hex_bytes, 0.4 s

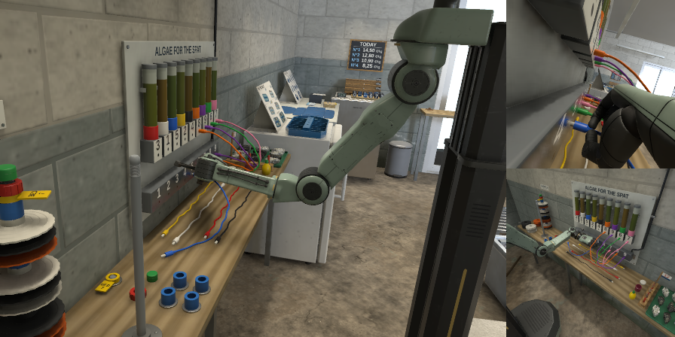R -166 525 1457, -25 78 57, 30 -50 81, 0, tips 21 45 128, 25 65 130, 8 52 78, -13 50 70. Camera 1400, 2 31 95, 100 -5 0

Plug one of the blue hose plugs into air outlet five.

88B7C382C7E280483EFFF80080080080080080080080D7FB80080F7E6
